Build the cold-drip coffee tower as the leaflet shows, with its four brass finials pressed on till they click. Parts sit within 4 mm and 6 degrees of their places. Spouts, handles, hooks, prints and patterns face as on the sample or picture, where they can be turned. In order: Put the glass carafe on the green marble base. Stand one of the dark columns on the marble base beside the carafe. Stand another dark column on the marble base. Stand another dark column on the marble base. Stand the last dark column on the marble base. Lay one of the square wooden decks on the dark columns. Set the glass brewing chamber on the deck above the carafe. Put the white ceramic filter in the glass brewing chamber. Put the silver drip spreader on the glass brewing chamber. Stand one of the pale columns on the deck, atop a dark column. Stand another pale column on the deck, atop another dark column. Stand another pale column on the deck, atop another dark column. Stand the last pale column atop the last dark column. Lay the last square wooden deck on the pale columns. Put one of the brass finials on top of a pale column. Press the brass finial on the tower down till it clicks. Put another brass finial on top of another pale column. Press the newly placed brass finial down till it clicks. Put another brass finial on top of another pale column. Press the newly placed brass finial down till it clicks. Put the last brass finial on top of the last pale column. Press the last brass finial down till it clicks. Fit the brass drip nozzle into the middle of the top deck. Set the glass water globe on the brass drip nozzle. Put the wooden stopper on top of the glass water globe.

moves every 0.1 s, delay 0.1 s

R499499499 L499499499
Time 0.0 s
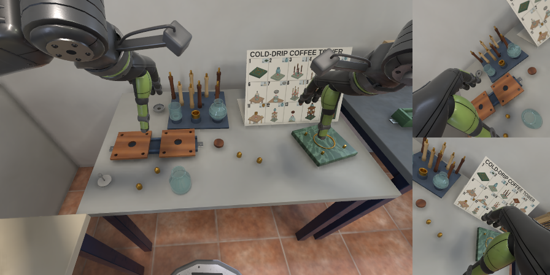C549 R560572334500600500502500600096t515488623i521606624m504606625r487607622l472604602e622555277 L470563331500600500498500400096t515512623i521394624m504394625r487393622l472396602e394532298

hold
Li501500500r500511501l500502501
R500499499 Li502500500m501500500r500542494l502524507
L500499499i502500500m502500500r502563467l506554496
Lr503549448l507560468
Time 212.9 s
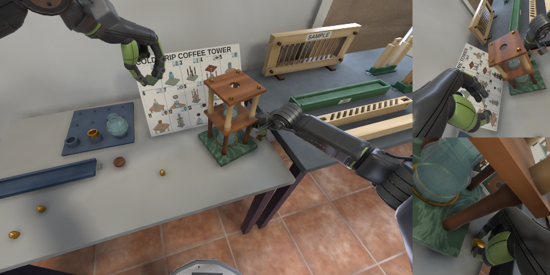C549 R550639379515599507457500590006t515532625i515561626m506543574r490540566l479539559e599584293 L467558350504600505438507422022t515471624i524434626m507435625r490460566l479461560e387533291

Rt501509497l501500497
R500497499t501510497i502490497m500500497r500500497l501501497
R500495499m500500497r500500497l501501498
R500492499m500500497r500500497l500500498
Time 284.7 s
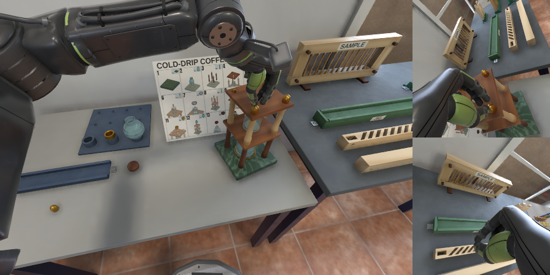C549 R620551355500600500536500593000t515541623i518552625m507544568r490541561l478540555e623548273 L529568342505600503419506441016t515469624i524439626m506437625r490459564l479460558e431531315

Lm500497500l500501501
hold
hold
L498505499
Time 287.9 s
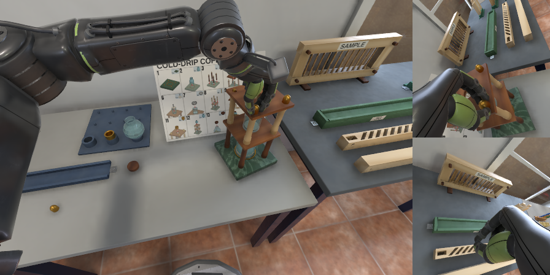C549 R620551355500600500536500593000t515541623i518552625m507544568r490541561l478540555e623548273 L529574342503600502419504441011t515467624i524442625m507441625r490458556l478459552e431533315

L498502499
hold
hold
Lt501483494i499508497m499509496r500499499l500500499
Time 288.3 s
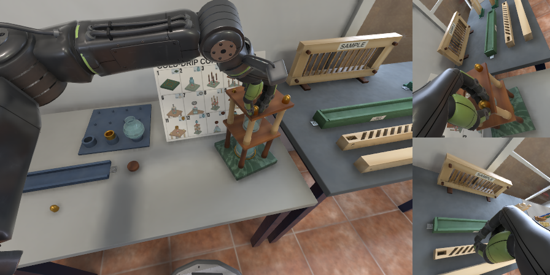C549 R620551355500600500536500593000t515541623i518552625m507544568r490541561l478540555e623548273 L529575342503600502419504441011t515467624i524442625m506441625r490457556l478458551e431534315

Lt500492498i499504499m499504498r500499500
L499498499t500501500i500499500m500499500r500501500l500500501
L499497499t500502500i500497500m501498500r500501500l500500501
Lt500504500i500496500m501496500
Lt500507500i500492500m500492500r500501502l501501502
L499497498r500501504l501502503
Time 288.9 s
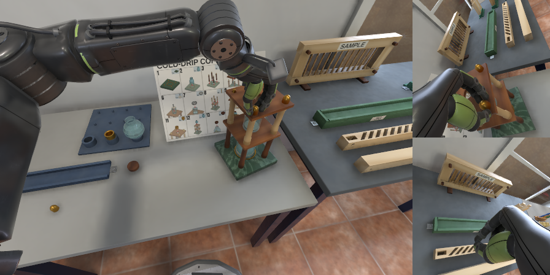C549 R620551355500600500536500593000t515541623i518552625m507544568r490541561l478540555e623548273 L529574342503600502419504441018t515471624i524438625m507437625r490458556l478459552e431534315

L499490498t500503500r500501507l500501502
L498482499m500499500l501502503
L492475499500499500500t500499500r500500504l501502503
L484474498500498500500r500500502e489485494
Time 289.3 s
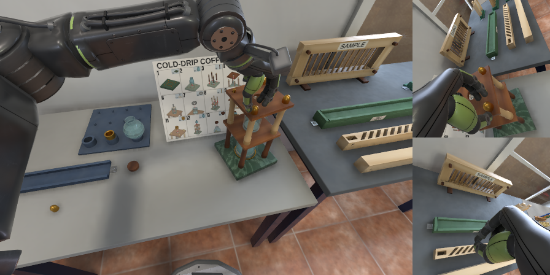C549 R620551355500600500536500593000t515541623i518552625m507544568r490541561l478540555e623548273 L528568342503600502420504441028t515475624i524432625m507432625r490460564l479462556e430531315

L467487497500493500500r500500502l500500502
L453503497500488500500
L450513497500485500500r500500501
L455516497500482500500l501499501
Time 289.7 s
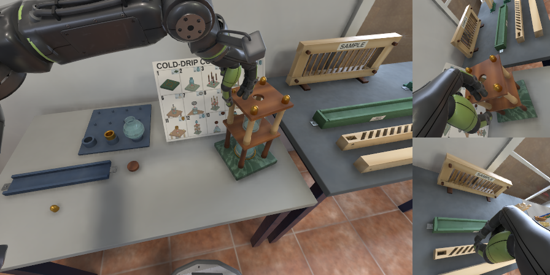C549 R620551355500600500536500593000t515541623i518552625m507544568r490541561l478540555e623549273 L511567341503600503430504429028t515474624i524432625m507432625r490460566l478462558e416529310

L461516497500481500500
L464515498500481501500l500499501e477500489
L464515498500481501500l500500501
L462514497500481500500
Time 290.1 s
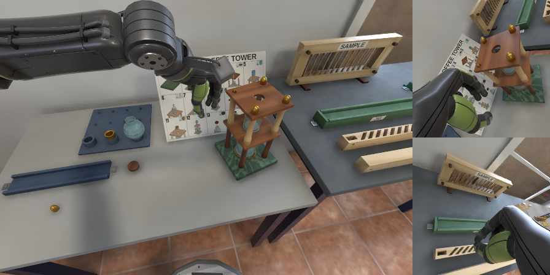C549 R621551355500600500536500593000t515541623i518552625m507544568r490541561l478540555e623549273 L495574341502600504452504412028t515474624i524432625m507432625r490460566l479461559e405530305

L462514497500481500500
L462514497499480500500
L463515496499480500500
L463515495500481501500e484504489
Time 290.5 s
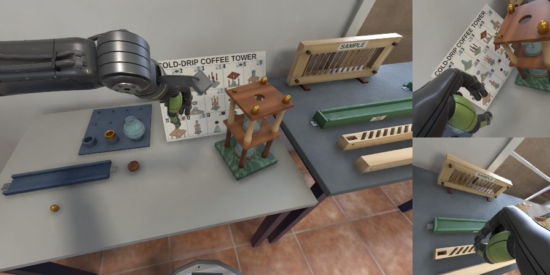C549 R621551355500600500536500593000t515541623i518552625m507544568r490541561l478540555e623549273 L481580340502600504476504403028t515474624i524432625m507432625r490460566l479461560e398533302

L464515494500481501500e485504489
L464514494500481501500e485506489
L463515493500481500500e486508488
L463514493500481500500e485507487
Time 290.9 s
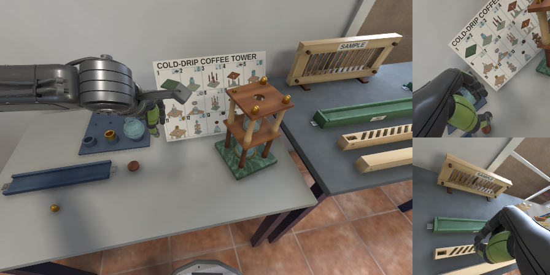C549 R621551355500600500536500593000t515541623i518552625m507544568r490541561l478540555e623549273 L464587337500600504508504400028t515474624i524432625m507432625r490460566l479461560e389536295

L464514492500481500500
L464515491500481501500
L464515490500481501500
L464515489499481500500
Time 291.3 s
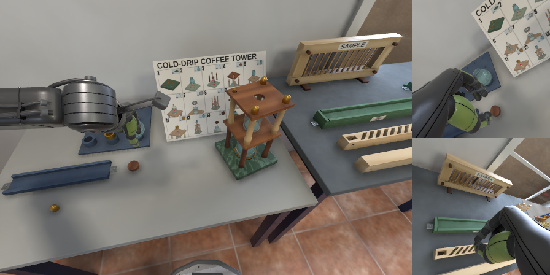C549 R621551355500600500536500593000t515541623i518552625m507544568r490541561l478540555e623548274 L448594334499600504536504407028t515474624i524432625m507432625r490460566l479461560e383540289

L465515489499481500500
L465515488500481501500
L465514487500481501500e488505484
L465514486500480500500
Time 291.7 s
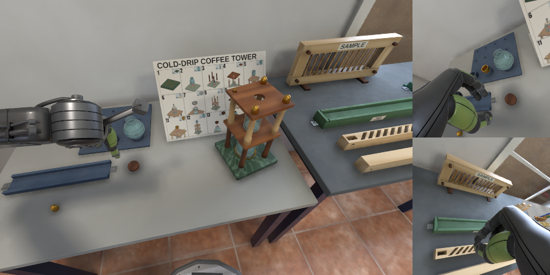C549 R621551355500600500536500593000t515541623i518552625m507544568r490541561l478540555e624548274 L434601329498600503561504421028t515474624i524432625m507432625r490460566l479461560e377544282

L466514486500480500500
L466515486500481500500
L466515485500481500500
L466515484500481500500
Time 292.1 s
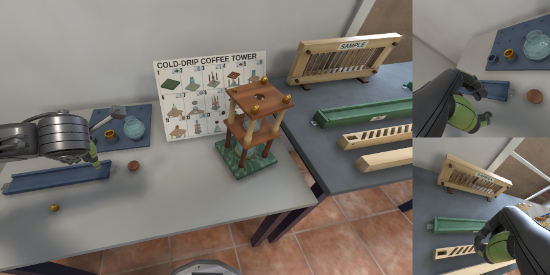C549 R621550355500600500536500593000t515541623i518552625m507544568r490541561l478540555e624548274 L419607323498600502581503441028t515474624i524432625m507432625r490460566l479461560e372548274

L467514484500481501500
L467514484500481501500
L467515484500481500500
L466515484500480500500
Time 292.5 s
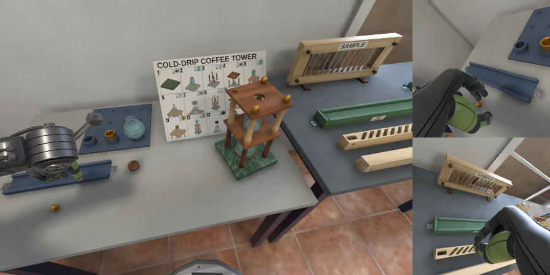C549 R621550356500600500536500593000t515541623i518552625m507544568r490541561l478540555e624548274 L405614317497600502594504467028t515474624i524432625m507432625r490460566l479461560e369551265

L464516482500481500500
L461519481500482500500
L463527482500485500500
L468532485500489500500
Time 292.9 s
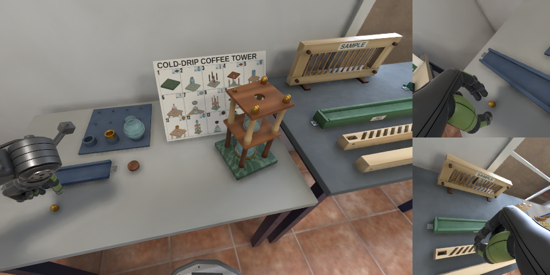C549 R621550356500600500536500593000t515541623i518552625m507544568r490541561l478540555e624548274 L389623310497600501600503492028t515474624i524432625m507432625r490460566l479461560e366553254

L480529491
L492523496500498500500
L498512499
L500503499
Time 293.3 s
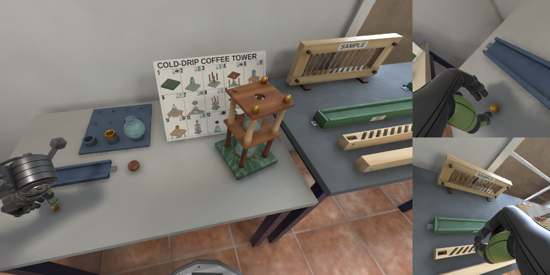C549 R621550356500600500536500593000t515541623i518552625m507544568r490541561l478540555e624548274 L383633307497600500600503498028t515474624i524432625m507432625r490460566l479461560e366555253

hold
hold
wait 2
L501499500
L501500501
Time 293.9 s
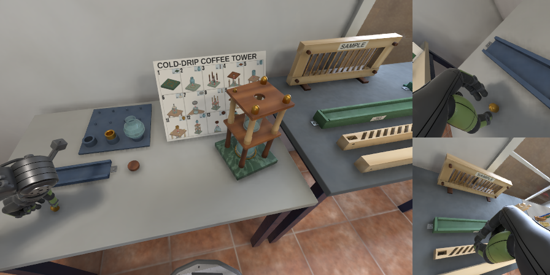C549 R621550356500600500536500593000t515541623i518552625m507544568r490541561l478540555e624548274 L384633307497600500600503498028t515474624i524432625m507432625r490460566l479461560e366555253

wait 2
L500499499
hold
Rt500503499 L500501499
L500506500e501499506
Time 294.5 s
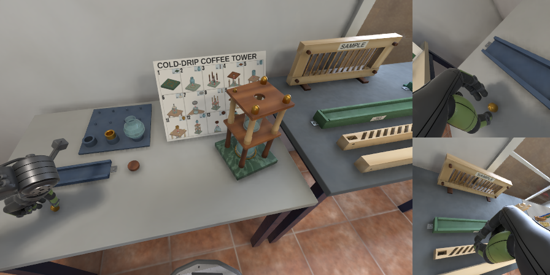C549 R621550356500600500536500593000t514541623i518552625m507544568r490541561l478540555e624548274 L384633307497600500600503498028t515474624i524432625m507432625r490460566l479461560e366555253

L500511500e502499509
L499514501
L499513500
L500511499
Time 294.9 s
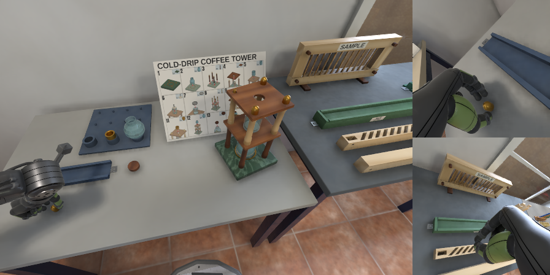C549 R621551356500600500536500593000t514541623i518552625m507544568r490541561l478540555e624549274 L383640308497600500600503498028t515474624i524432625m507432625r490460566l479461560e366555257

L501507499
hold
hold
L499499499
hold
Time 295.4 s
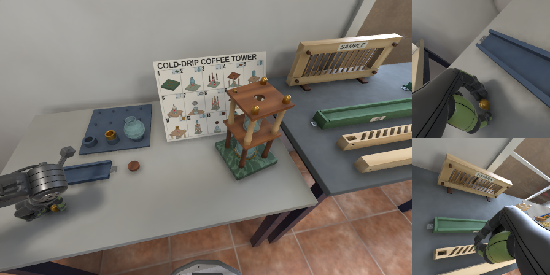C549 R621551356500600500536500593000t514541623i518552625m507544568r490541561l478540555e624549274 L384642308497600500600503497028t515474624i524432625m507432625r490460566l479461560e367556258

Lt500490500i500510500m500511500
Lt501495499i500502499m499503499
Lt500497500i500504500m500504500
Lt500497500i500505500m500505500
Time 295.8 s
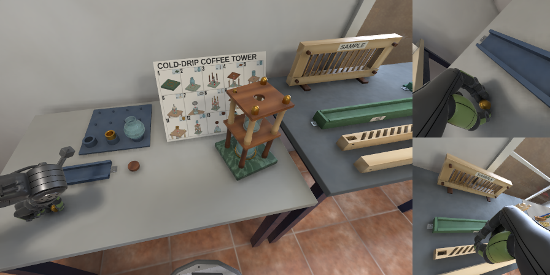C549 R621551356500600500536500593000t514541623i518552625m507544568r490541561l478540555e624549274 L384642308497600500600503498017t515469624i524437625m506437625r490460566l479461560e367556257

Lt500498500i500504500m500504500
Lt500496500i500504500m500501500
Lt501493498i499503499m500503498l500500499
Lt501486496i498506498m499507497r500500497l500500498
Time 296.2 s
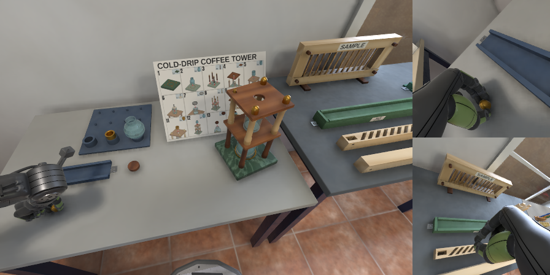C549 R621551356500600500536500593000t514541623i518552625m507544568r490541561l478540555e624549274 L384642308497600500600503498013t515468625i524440626m507439626r490460566l479461560e367556257

Lt502481493i498509496m499510496l501500497
Lr500500497
L501494500t502481493i498510496r500500497l501499497
L502486500t502482494m500509496r500500497
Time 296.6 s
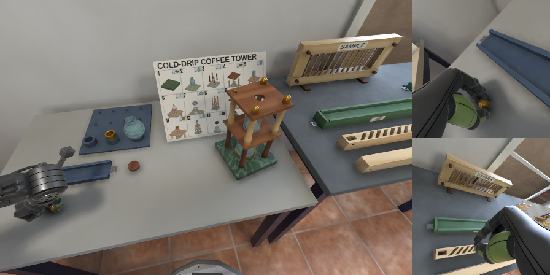C549 R621551356500600500536500593000t514541623i518552625m507544568r490541561l478540555e624549274 L384641308497600500600503498010t515465624i524440625m506441625r490460563l479461556e367556257

L508476503500501500500r500500497l500500498
L519468507500503500500r500499497l500500498
L530466512500506501500
L539469515500509501500r500499498l500499498
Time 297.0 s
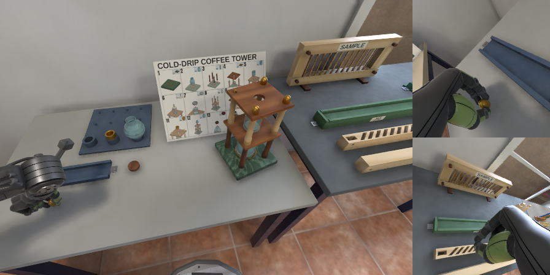C549 R621551356500600500536500593000t514541623i518552625m507544568r490541561l478540555e624549274 L389631310497600501600504495010t515465624i524440625m506441625r490460559l479460553e367554259

L543473518499512500500e511495535
L545475518499513500500e514493538
L545476518500514500500r499499499l500499499e517492539
L545476518500514499500e520491537
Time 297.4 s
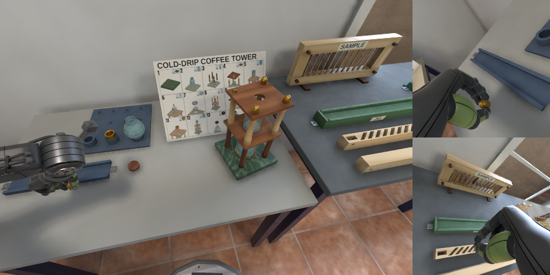C549 R621551356500600500536500593000t514541623i518552625m507544568r490541561l478540555e624548274 L408619318496600501597504477010t515465624i524440625m506441625r490459557l479459552e373552275

L545476518500514499500e523490537
L545476518500515500500t501482494r500499499e525485536
L545476518500515500500e529472535
L545476518500514499500e534463532
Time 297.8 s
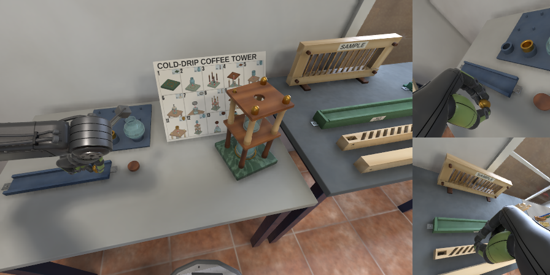C549 R621551355500600500536500593000t514541623i518552625m507544568r490541561l478540555e624548274 L427609326496600501590504457010t515465624i524441625m506441625r490458556l478459551e384544291

L545475519500514499500e534463527
L544476518500514500500e533473523
L544475518501514500500e532481520
L544476518500514499500e530484517
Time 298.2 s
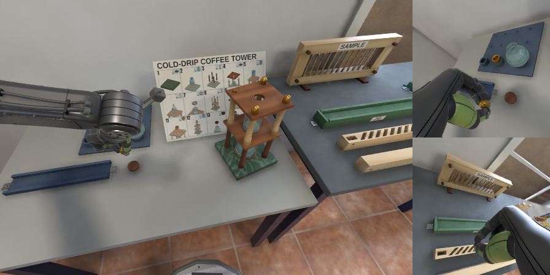C549 R621551355500600500536500593000t514541623i518552625m507544568r490541561l478540555e623549273 L447599334496600502579504439010t515465624i524441625m506441625r490458556l478459551e398532301

L544476518500515499500
L544476519501515499500
L544475518501514500500
L544475518500514500500
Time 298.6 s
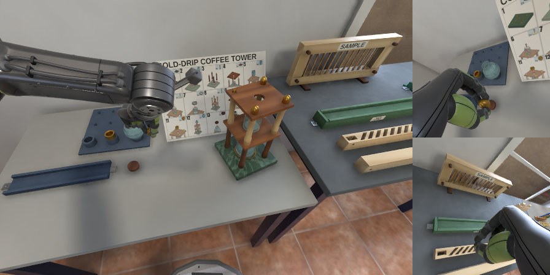C549 R621551355500600500536500593000t514541623i518552625m507544568r490541561l478540555e623549273 L466589342497600503564504423010t515465624i524441625m506441625r490458556l478459551e411526307

L544475518500514499500e531488508
L544476518501514499500e531488506
L544476518501515499500
L544475518500515499500
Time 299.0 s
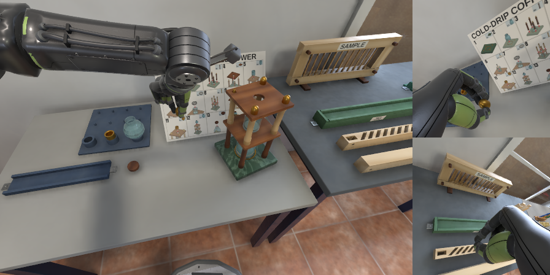C549 R620551355500600500536500593000t514541623i518552625m507544568r490541561l478540555e623549273 L486579350498600503547504412010t515465624i524441625m506441625r490458556l478459551e425521310

L544475518500514500500
L544475518501512500500
L543476518501510499500
Ri500496499 L541479517501507499500
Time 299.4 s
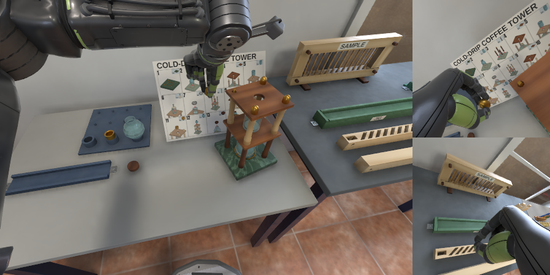C549 R620551355500600500536500593000t514541623i518552625m507544568r490541561l478540555e623548273 L506569358498600503529503404010t515465624i524441625m506441625r490458556l478459551e440520312

L534488514501504499500
L521501509
L509506504
hold
